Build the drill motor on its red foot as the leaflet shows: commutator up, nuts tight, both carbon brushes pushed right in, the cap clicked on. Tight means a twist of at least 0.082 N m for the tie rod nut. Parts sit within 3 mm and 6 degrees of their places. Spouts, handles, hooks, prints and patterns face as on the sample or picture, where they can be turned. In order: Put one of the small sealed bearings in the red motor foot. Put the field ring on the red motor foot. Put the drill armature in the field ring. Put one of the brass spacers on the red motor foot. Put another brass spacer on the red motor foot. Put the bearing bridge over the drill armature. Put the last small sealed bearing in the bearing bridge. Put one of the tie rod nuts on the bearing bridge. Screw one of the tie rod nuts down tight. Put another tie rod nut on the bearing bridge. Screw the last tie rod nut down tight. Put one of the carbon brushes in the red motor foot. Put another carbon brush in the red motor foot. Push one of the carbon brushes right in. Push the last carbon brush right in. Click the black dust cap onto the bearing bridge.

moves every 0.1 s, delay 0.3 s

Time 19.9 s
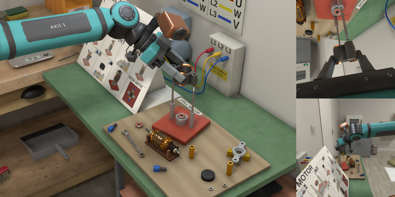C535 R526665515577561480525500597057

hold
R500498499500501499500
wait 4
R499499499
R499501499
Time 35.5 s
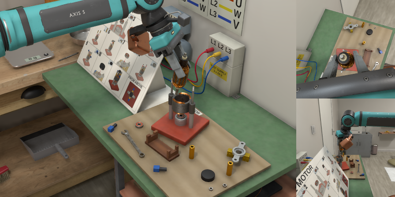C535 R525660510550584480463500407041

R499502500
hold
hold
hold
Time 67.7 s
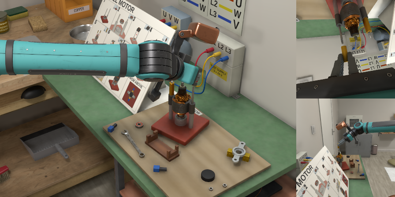C535 R532663511550557566420500561012

R499505500
R499505500
R499505500
R499504500
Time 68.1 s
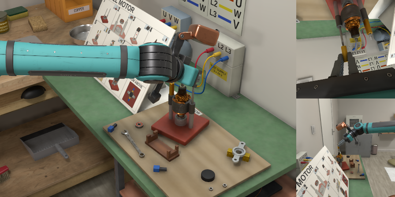C535 R532665510550557566420500561012

R499505500
R499505500
R499505500
R499505500
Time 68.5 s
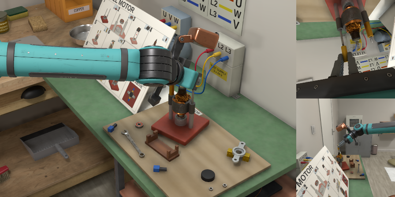C535 R532667510550557566420500561012

hold
hold
hold
hold
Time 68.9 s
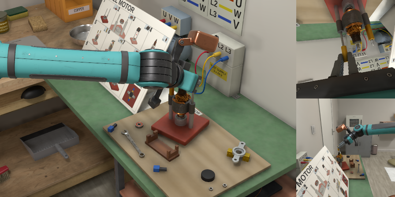C535 R532669511550557566420500561012

R498506500
R498513500
R499520500
R499522500
R499521500
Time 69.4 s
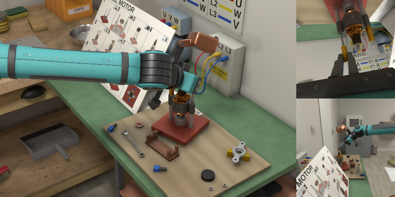C535 R532671511550557566420500561012

R499516499
R499509499
hold
R499500500
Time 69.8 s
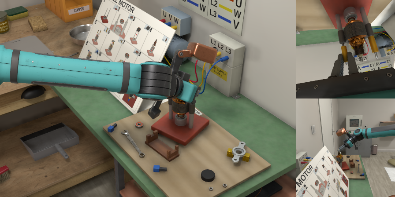C535 R532678511550557566420500561012

hold
hold
R499499500
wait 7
R499499500500500500510
R499499500500500500508
hold
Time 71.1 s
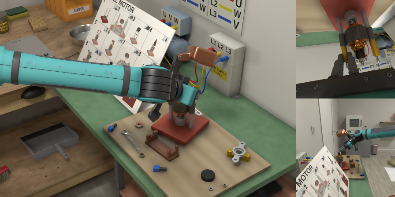C535 R532679510550557566420500561012

hold
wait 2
R495492496
R492486492
R491476490499499500500
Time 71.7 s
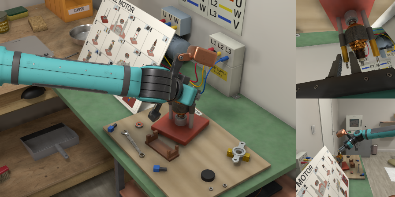C535 R532680510550557566420500561020

R493470491499498500500
R499471492498497500500
R505478492499497501500
R516491487498496501500
